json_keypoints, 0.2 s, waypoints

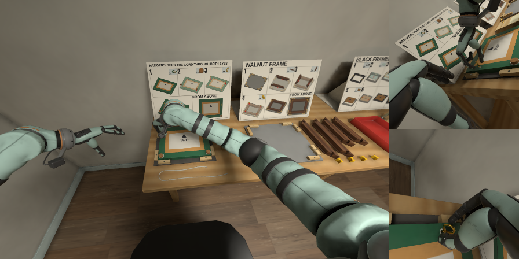R 537 110 43, 1 -1 -100, 67 74 0, 11, tips 13 23 104, 13 56 105, 6 37 62. L 448 276 111, 12 -34 -93, -74 60 -31, 81, tips 13 10 103, 18 -89 104, 3 -90 105. Base. Head -5 42. Camera 135 -5 518, 66 -7 -75, -9 -100 1
{"right": {"points": [536.1, 111.0, 163.5, 526.4, 98.6, 43.5, 547.2, 121.8, 43.4], "thumb": [12.7, 22.7, 104.3], "index": [12.7, 55.9, 105.3], "middle": [5.6, 37.0, 62.2]}, "left": {"points": [434.0, 316.6, 222.9, 410.4, 306.3, 95.3, 485.1, 246.3, 126.1], "thumb": [12.8, 10.3, 103.3], "index": [17.8, -89.1, 104.2], "middle": [3.4, -89.6, 105.2]}, "base": [0.0, 0.0, 0.000], "head": [-0.087, 0.732]}

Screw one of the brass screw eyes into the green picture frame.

{"right": {"points": [535.2, 99.0, 169.5, 525.2, 86.5, 49.5, 546.4, 110.0, 49.4], "thumb": [12.4, 23.3, 104.5], "index": [12.5, 57.0, 105.5], "middle": [5.6, 36.9, 62.3]}, "left": {"points": [433.3, 315.5, 224.0, 410.1, 306.6, 96.2, 484.7, 246.3, 126.5], "thumb": [12.7, 10.2, 103.3], "index": [17.8, -89.0, 104.3], "middle": [3.4, -89.4, 105.3]}, "base": [0.5, 0.8, 0.000], "head": [-0.077, 0.722]}
